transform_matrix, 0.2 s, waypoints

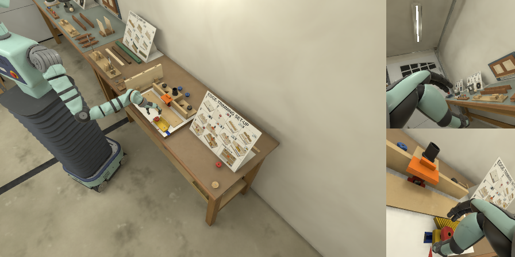R 252 -624 96, 1 0 -100, 54 -84 1, 53, tips 13 6 105, 20 71 105, 5 72 105. L 252 618 253, 78 14 -61, -46 -54 -71, 60, tips 12 -3 104, 18 -76 105, 4 -76 105. Base. Camera -479 -1295 1182, 54 28 -80, 46 -89 0
right matrix: 0.842 0.539 0.008 0.252 0.539 -0.842 -0.002 -0.624 0.006 0.006 -1.000 0.096; gripper: 0.053; thumb: 0.013 0.006 0.105; index: 0.020 0.071 0.105; middle: 0.005 0.072 0.105
left matrix: 0.427 -0.457 0.780 0.252 -0.832 -0.536 0.141 0.618 0.354 -0.710 -0.609 0.253; gripper: 0.060; thumb: 0.012 -0.003 0.104; index: 0.018 -0.076 0.105; middle: 0.004 -0.076 0.105
base: 0.000 0.000 0.000

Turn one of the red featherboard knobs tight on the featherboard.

right matrix: 0.671 0.741 0.007 0.248 0.741 -0.671 -0.002 -0.625 0.003 0.006 -1.000 0.095; gripper: 0.048; thumb: 0.013 0.009 0.105; index: 0.020 0.070 0.105; middle: 0.005 0.070 0.105
left matrix: 0.425 -0.461 0.779 0.252 -0.832 -0.539 0.135 0.618 0.357 -0.705 -0.613 0.252; gripper: 0.061; thumb: 0.013 -0.003 0.104; middle: 0.003 -0.077 0.105
